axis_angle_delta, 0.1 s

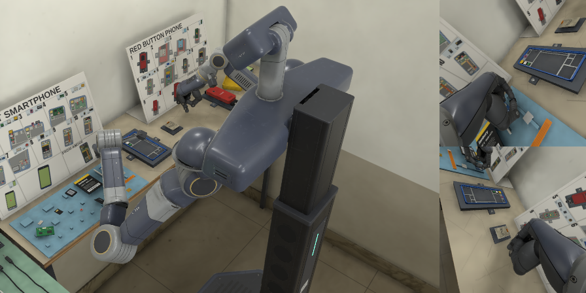R 485 -216 76, 0 0 -100, 77 64 0, 0, tips 21 44 80, 17 48 125, 6 44 74, -10 40 66, -22 39 60. L 512 127 30, 3 -7 -100, -88 47 -6, 0, tips 17 -35 106, 19 -55 108, 7 -45 65, -10 -42 58, -22 -41 53. Base. Camera -434 849 1078, 45 -62 -64, -79 -61 4

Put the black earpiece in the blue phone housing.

right position: 0.1 0.0 0.0; rotation: -0.29 0.95 -0.15 0.2; thumb: 0.0 0.0 0.0; index: 0.0 0.0 0.1; middle: 0.0 0.0 0.0; ring: 0.0 0.0 0.0; little: 0.0 0.0 0.0
left position: 2.2 -4.5 0.0; rotation: -0.04 -0.02 1.00 9.8; thumb: 0.0 -0.4 -0.2; index: 0.0 0.3 -0.2; middle: 0.0 0.0 0.0; ring: 0.0 0.0 0.0; little: 0.0 0.0 0.0
base: 0.0 0.0 0.0
